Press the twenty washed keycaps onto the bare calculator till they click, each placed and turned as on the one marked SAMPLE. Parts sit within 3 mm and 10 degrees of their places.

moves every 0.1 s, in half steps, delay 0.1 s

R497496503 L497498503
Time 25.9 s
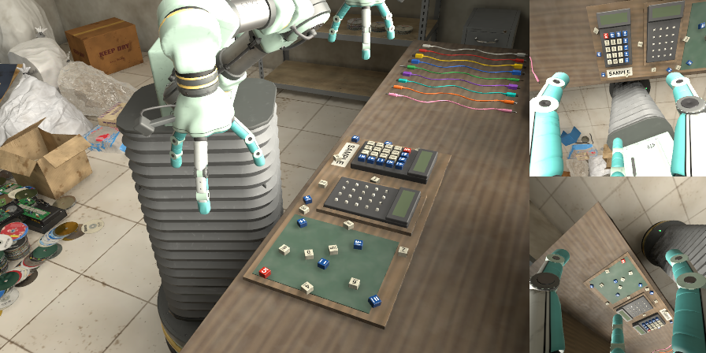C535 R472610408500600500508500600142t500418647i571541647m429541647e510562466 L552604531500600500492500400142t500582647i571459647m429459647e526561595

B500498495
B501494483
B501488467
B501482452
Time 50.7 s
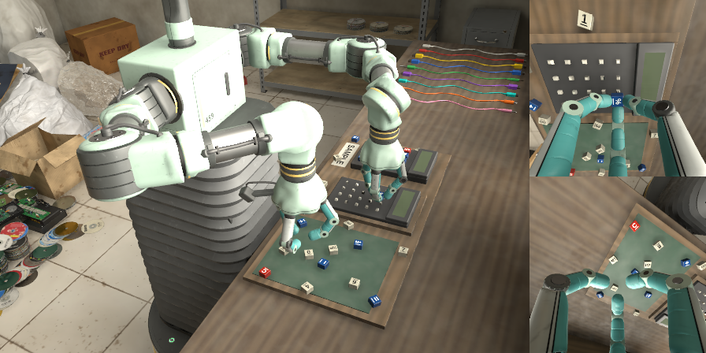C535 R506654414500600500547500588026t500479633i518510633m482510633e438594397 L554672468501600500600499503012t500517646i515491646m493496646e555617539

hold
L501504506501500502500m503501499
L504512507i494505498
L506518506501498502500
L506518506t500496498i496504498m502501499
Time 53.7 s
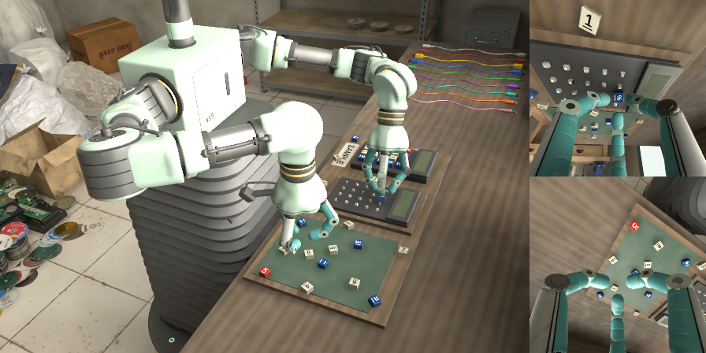C535 R506654414500600500547500588026t500479633i518510633m482510633e438594397 L557672475487591461597520516027t500521647i518489646m481489646e562635566

hold
hold
hold
L499496503
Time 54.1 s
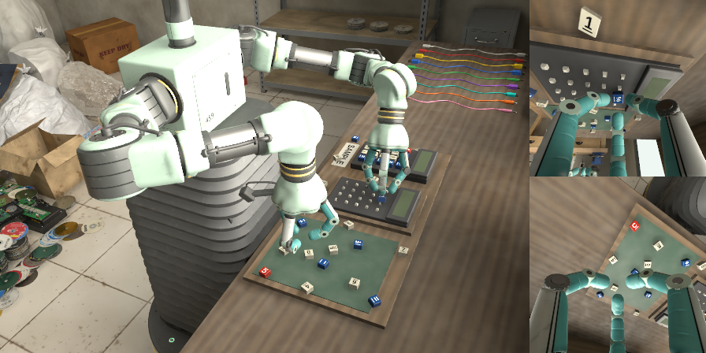C535 R506654414500600500547500588026t500479633i518510633m482510633e438594397 L558672475487590459596521516027t500521647i518489646m481489646e562637567

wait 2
L498502501498500501500
L496510497
L497516495
L496516493
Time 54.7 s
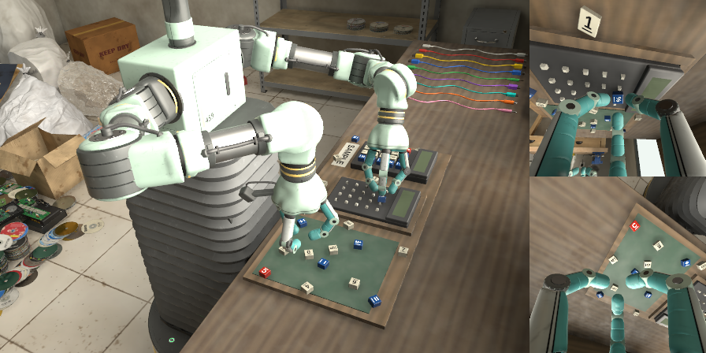C535 R506654414500600500547500588026t500479633i518510633m482510633e438594397 L558673475486590458596522516027t500521647i518489646m481489646e561638567

L496514493
L495510496
hold
L496502502
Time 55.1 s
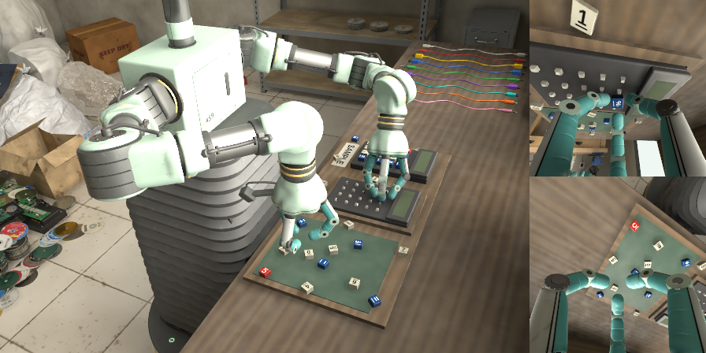C535 R507654414500600500547500588026t500479633i518510633m482510633e438594397 L557675473486590458596522516027t500521647i518489646m481489646e561639566

hold
Lt500495500i497502500m504502500
hold
Lt500495500
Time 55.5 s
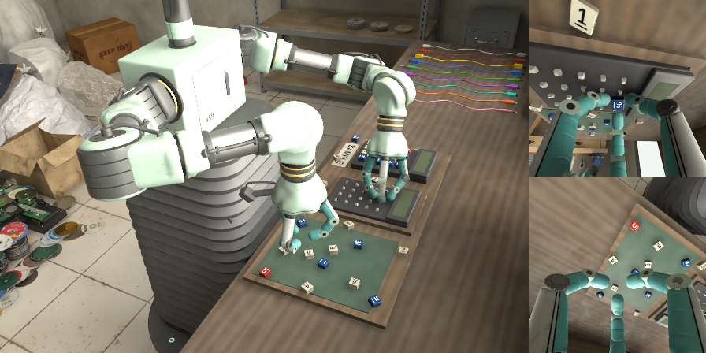C535 R507654414500600500547500588026t500479633i518510633m482510633e438594397 L557676473486590458596522516024t500519647i517490646m483490646e561639566

Lt500499500i501500500m504502500
Lm504502500
Lm504502500
Lm504503500
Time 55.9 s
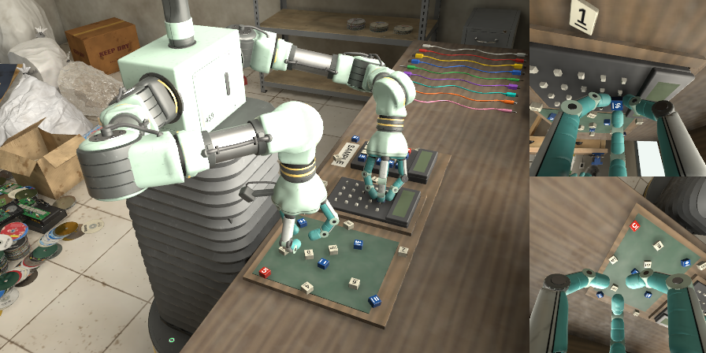C535 R506654414500600500547500588026t500479633i518510633m482510633e438594397 L557676473486590458596522516019t500517647i518490646m487492647e561639566

Lt500497499i497502499m502502499
Lt500496498i496502498m503502497
hold
L499492503t500496498i496502498m503502498
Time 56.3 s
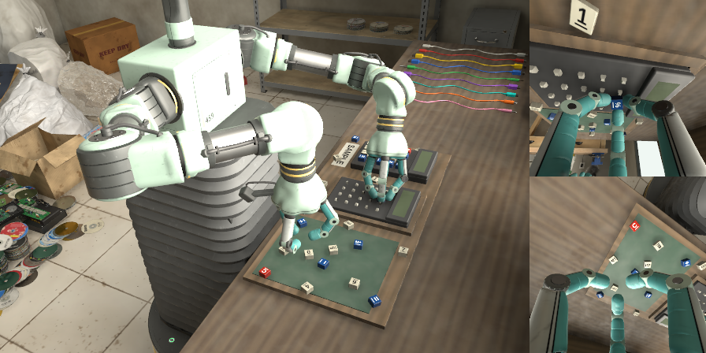C535 R506654414500600500547500588026t500479633i518510633m482510633e438594397 L557676473486590458596522516017t500516646i517490646m488493646e561639566

L499482503t500496499
L497474499506502499500i496503499m504502499
L495476496517506493500
L493482492528512489500
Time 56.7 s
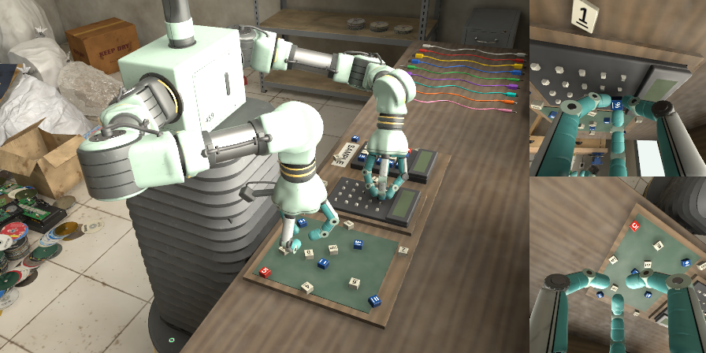C535 R507653414500600500547500588026t500479633i518510633m482510633e438594397 L557673473487591461597521515017t500516647i517490646m489493646e561636564

L494486489535514485500i495503498
L494488489537516484500
L494490489537516484500
L495494491536516483500
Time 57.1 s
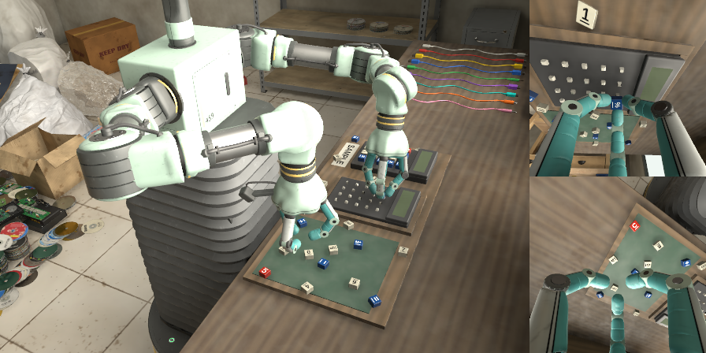C535 R506654414500600500547500588026t500479633i518510633m482510633e438594397 L556672471491597478599512511016t500516647i517490646m489493646e560625553

L493496492536516483500
L494498494531512485500
hold
hold
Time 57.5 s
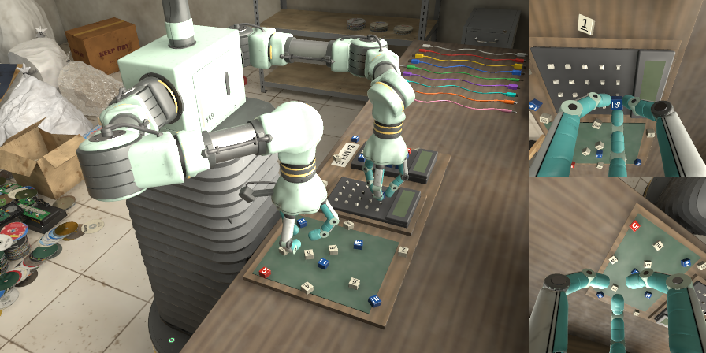C535 R506654414500600500547500588026t500479633i518510633m482510633e438594397 L556672470499600498600502504016t500516647i517490646m489493646e556616542

hold
hold
hold
hold
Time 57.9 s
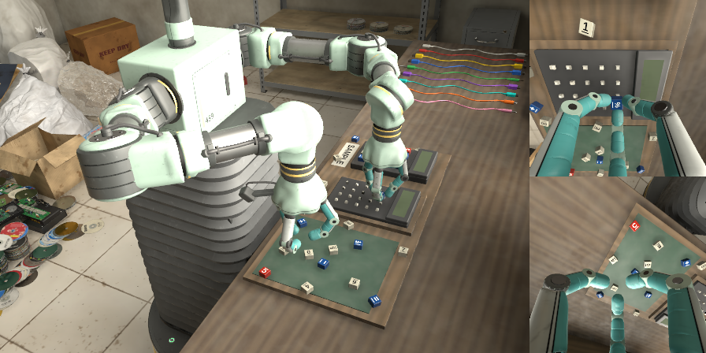C535 R507653414500600500547500588026t500479633i518510633m482510633e438594397 L556672470499600500600501504016t500516647i517490646m489493646e556616541

hold
hold
L501504502502504499500
L501512502502506499500
